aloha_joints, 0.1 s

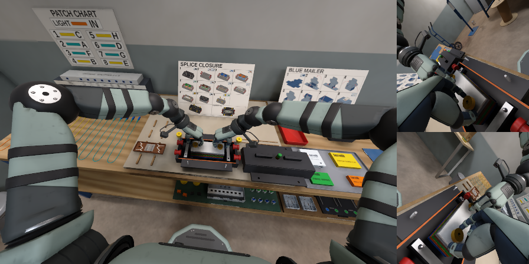R joints 124 27 44 99 15 -33 -92, 481 -55 97, 0 0 -100, 0 100 0, 19, tips 13 18 104, 12 62 106, 6 37 62, -9 34 55. L joints 124 26 43 97 15 -38 -97, 481 60 98, 1 0 -100, 11 99 0, 19, tips 12 -18 104, 13 -62 105, 5 -37 62, -8 -34 55. Torso joints 673. Base. Head 6 49. Camera 133 8 583, 65 7 -75, 10 -99 0
[2.168, 0.455, 0.751, 1.692, 0.254, -0.669, -1.692, 0.23, 0.012, -0.018, 0.104, 0.013, -0.062, 0.105, 0.005, -0.037, 0.062, -0.008, -0.034, 0.055, 2.168, 0.473, 0.768, 1.736, 0.267, -0.576, -1.598, 0.24, 0.013, 0.018, 0.104, 0.012, 0.062, 0.106, 0.006, 0.037, 0.062, -0.009, 0.034, 0.055, 0.673, 0.000, 0.000, 0.000, 0.103, 0.851]

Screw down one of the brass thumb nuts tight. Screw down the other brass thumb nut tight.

[2.202, 0.537, 0.794, 1.873, 0.329, -0.325, -1.365, 0.23, 0.013, -0.018, 0.104, 0.012, -0.061, 0.105, 0.005, -0.037, 0.062, -0.008, -0.034, 0.055, 2.135, 0.322, 0.693, 1.517, 0.184, -0.953, -1.918, 0.23, 0.013, 0.018, 0.104, 0.012, 0.062, 0.106, 0.006, 0.037, 0.062, -0.009, 0.034, 0.055, 0.673, 0.000, 0.000, 0.000, 0.103, 0.851]
